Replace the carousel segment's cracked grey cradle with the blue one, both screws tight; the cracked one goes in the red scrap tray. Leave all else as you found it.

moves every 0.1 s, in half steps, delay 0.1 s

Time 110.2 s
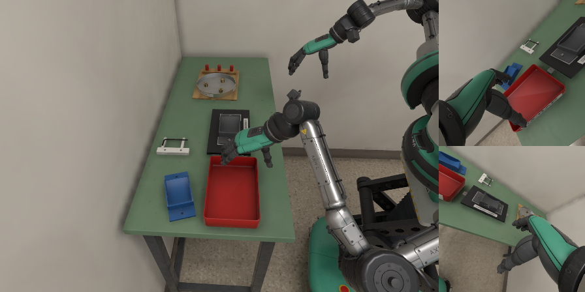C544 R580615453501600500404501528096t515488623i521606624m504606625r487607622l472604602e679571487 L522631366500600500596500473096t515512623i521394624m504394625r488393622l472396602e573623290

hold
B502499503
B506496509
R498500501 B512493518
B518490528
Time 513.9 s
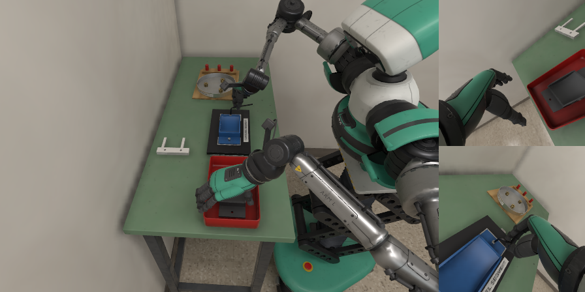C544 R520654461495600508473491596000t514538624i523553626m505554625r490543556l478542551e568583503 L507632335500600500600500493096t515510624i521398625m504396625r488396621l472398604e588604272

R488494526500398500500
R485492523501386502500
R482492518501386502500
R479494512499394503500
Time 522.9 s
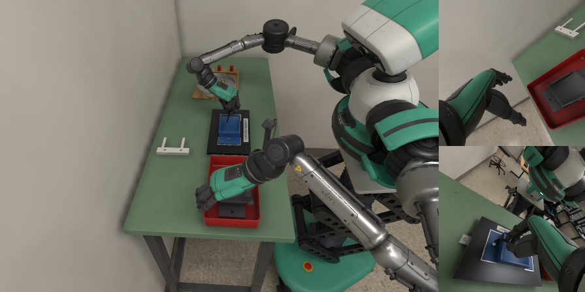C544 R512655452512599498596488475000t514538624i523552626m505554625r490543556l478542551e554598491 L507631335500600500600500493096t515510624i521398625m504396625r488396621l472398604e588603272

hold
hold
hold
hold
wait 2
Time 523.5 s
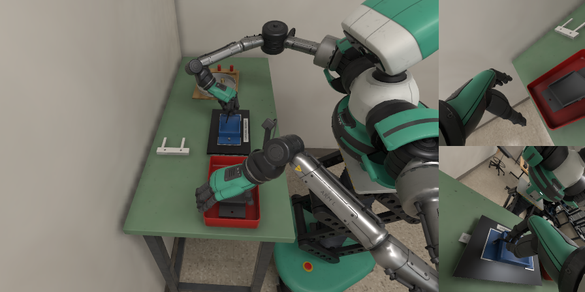C544 R512655452513599497596487475000t514538624i523552626m505554625r490543556l478542551e554599491 L507631335500600500600500493096t515510624i521398625m504396625r488396621l472398604e588603272

R501502497
R501504497
R501504497
R502502499500498500500
R502500499500494500500
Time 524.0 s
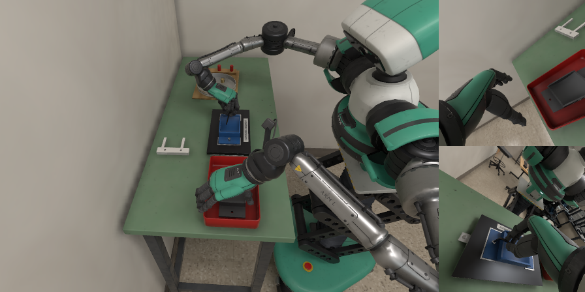C544 R512656451513599497596487475000t514538624i523552626m505554625r490543556l478542551e554599491 L507631335500600500600500493096t515510624i521398625m504396625r488396621l472398604e588603272

R502500499500492500500
R500502500500500500500
R500502500500508500500
R502500499500496500500
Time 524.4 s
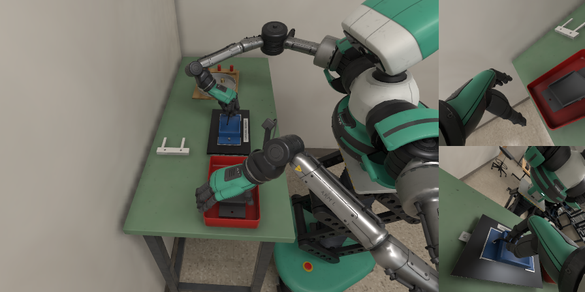C544 R512656451513599498596487476000t514538624i523552626m505554625r490543556l478542551e554599490 L507631335500600500600500493096t515510624i521398625m504396625r488396621l472398604e588603272

R504500498500484500500
R500500500500498500500
R496502500500518500500
R498502501500506500500e500496500
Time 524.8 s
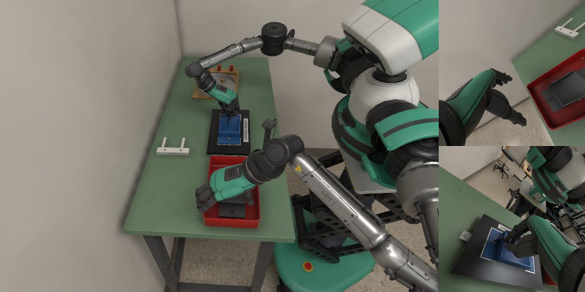C544 R512657451513599498597487478000t514538624i523552626m505554625r490543556l478542551e553600490 L507631335500600500600500493096t515510624i521398625m504396625r488396621l472398604e588603272

R504500500500486500500
R503498501500492500500
R498500501500512500500
R495500503500524500500
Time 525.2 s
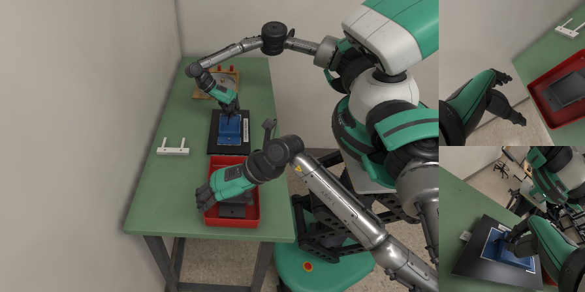C544 R512657452513599498597487479000t514538624i523552626m505554625r490543556l478542551e553599490 L507631335500600500600500493096t515510624i521398625m504396625r488396621l472398604e588604272

R495498504500526500500
R497498504500516500500
hold
hold
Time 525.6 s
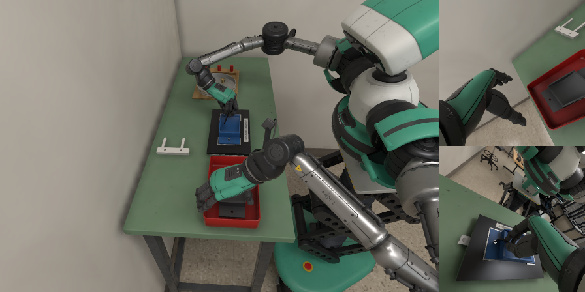C544 R511657452512599497593487465000t514538624i523552626m505554625r490543556l478542551e555600492 L507631335500600500600500493096t515510624i521398625m504396625r488396621l472398604e588604272

hold
R500500500
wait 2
R496500502500520500500
R491500504500542500500e516498523
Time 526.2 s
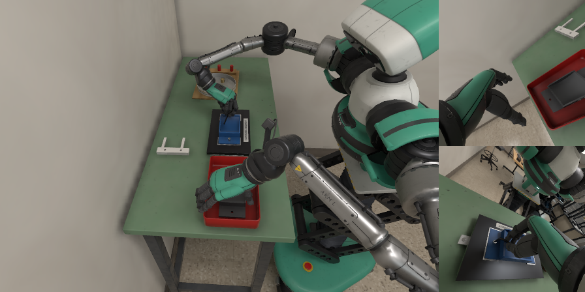C544 R511657452512599497593487465000t514538624i523552626m505554625r490543556l478542551e555600492 L507631335500600500600500493096t515510624i521398625m504396625r488396621l472398604e588604272

R489498510500566500500e530498543
R486498513500584500500e544500559
R486498518497592499500e561504571
R490498520497592499500t502516494i498491496m500491495e572498572
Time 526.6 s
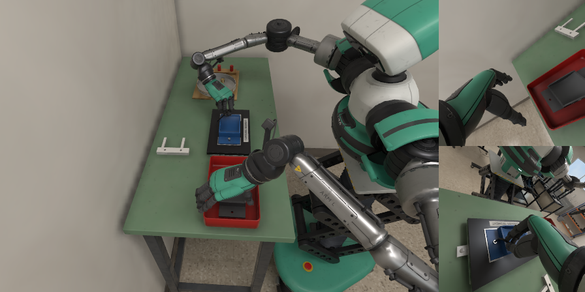C544 R509657453510599492568488428000t514538624i523552626m505554625r490543556l478542551e561600500 L507631335500600500600500493096t515510624i521398625m504396625r488396621l472398604e588604272

R495498522500594500500
R498498523500594500500
R501500524498594501500
R504500522497594499500e598498550
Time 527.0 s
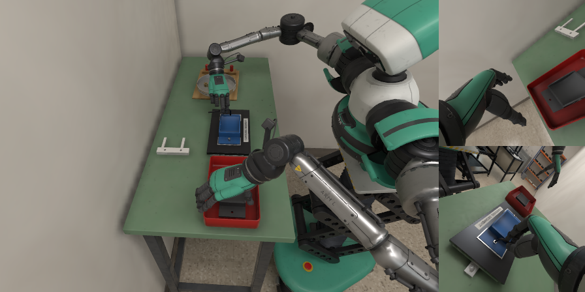C544 R507657458503599488506488401000t514538624i523552625m505553625r490543556l478542551e577600515 L507631335500600500600500493096t515510624i521398625m504396625r488396621l472398604e588603272

R509500522499594498500
R512500521500592500500
R514498515498584501500
R516498510498574501500
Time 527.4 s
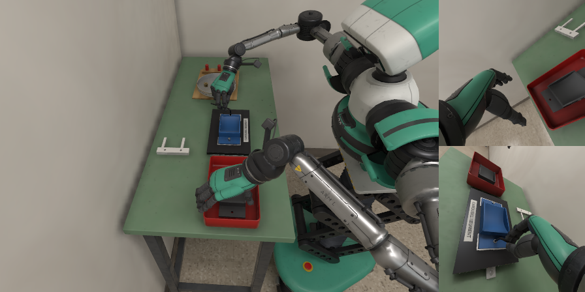C544 R508657463495599489441489420000t514538624i523553625m505553625r490543556l478542551e597600523 L507631335500600500600500493096t515510624i521398625m504396625r488396621l472398604e588604272

R515500508500570500500
R516500506500572500500
R518500505500572500500
R520500504500578500500
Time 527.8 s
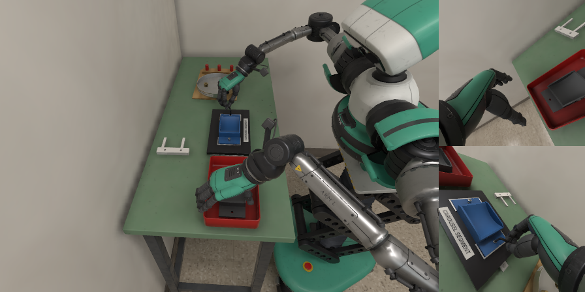C544 R511657465490599492408488463000t514538624i523552625m505553625r490543556l478542551e607603525 L507631335500600500600500493096t515510624i521398625m504396625r488396621l472398604e588603272

R521500501500584500500
R519500498501590502500e434474488
R519500493502592499500e403460474
R519498489502594499500e382458459
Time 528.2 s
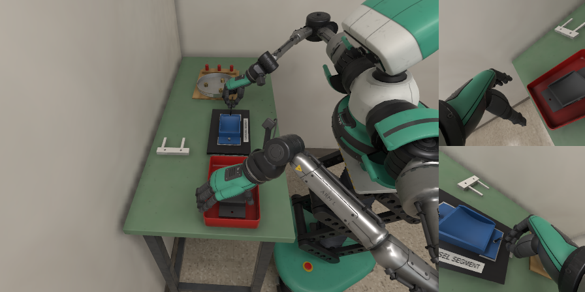C544 R515657465487599499403487523000t514538624i523552625m505553625r490543556l478542551e602601524 L507631335500600500600500493096t515510624i521398625m504396625r488396621l472398604e588604272

R518500487501594497500e373466439
R515500484503594496500e378472432
R513500480503592496500e388476421
R508500480503580496500e415462426
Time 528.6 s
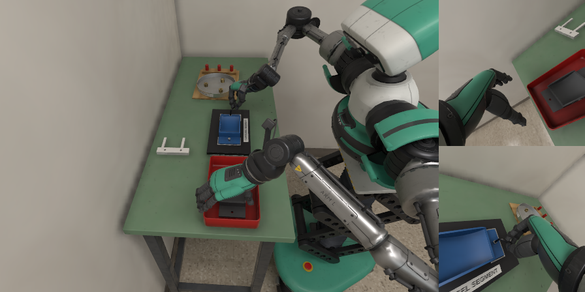C544 R518657463489599507440488579000t514538624i523552625m505554625r490543556l478542551e578594514 L507631335500600500600500493096t515510624i521398625m504396625r488396621l472398604e588604272

R506500484501560497500e443460437
R504500489501536497500e467472460
R503502496501516497500
hold
